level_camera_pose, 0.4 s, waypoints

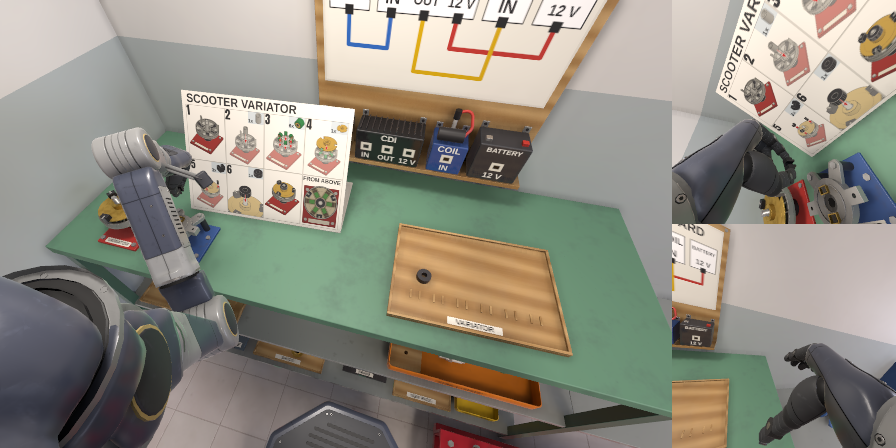R 483 292 89, 0 87 49, 69 -36 63, 96, tips 15 -12 123, 21 106 124, 4 106 125, -13 107 122, -28 104 102. L -360 480 488, -36 93 8, -12 4 -99, 6, tips 15 -32 124, 15 -61 125, 7 -45 64, -11 -42 56, -22 -42 51. Base. Head 18 52. Camera 1422, 0 78 62, 100 0 0
R621573272500587549569464563096t500500500i500500500m500500500r500500500l500500500 L410620372464593508488504401006t500500500i500500500m500500500r500500500l500500500 B500500500 E500500

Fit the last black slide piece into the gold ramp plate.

L386622374463593498515504401000t501485495i502513495r500501500
